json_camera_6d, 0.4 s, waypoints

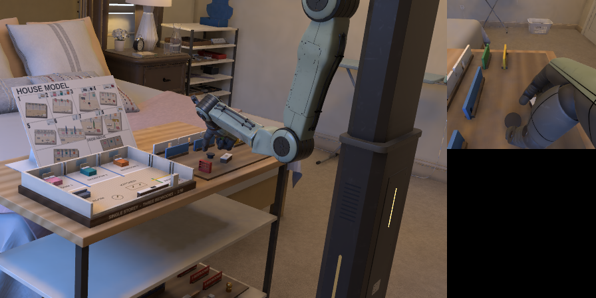R -36 -8 2022, -37 66 66, 83 -9 55, 27, tips 19 24 149, 20 88 150, 8 53 90, -13 48 80. Base. Camera 658, 10 -95 -30
{"arm": {"position": [-0.036, -0.008, 2.022], "rotation": [-0.422, -0.749, 0.510, 0.829, -0.092, 0.551], "gripper": 0.027, "thumb": [0.019, 0.024, 0.149], "index": [0.020, 0.088, 0.150], "middle": [0.008, 0.053, 0.090], "ring": [-0.013, 0.048, 0.080]}, "base": [0.000, 0.000, 0.000]}

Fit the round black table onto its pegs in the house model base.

{"arm": {"position": [-0.044, 0.013, 2.038], "rotation": [-0.422, -0.749, 0.511, 0.829, -0.091, 0.551], "gripper": 0.027, "thumb": [0.019, 0.025, 0.149], "index": [0.020, 0.088, 0.150], "middle": [0.008, 0.052, 0.090], "ring": [-0.013, 0.048, 0.080]}, "base": [0.000, 0.000, 0.000]}
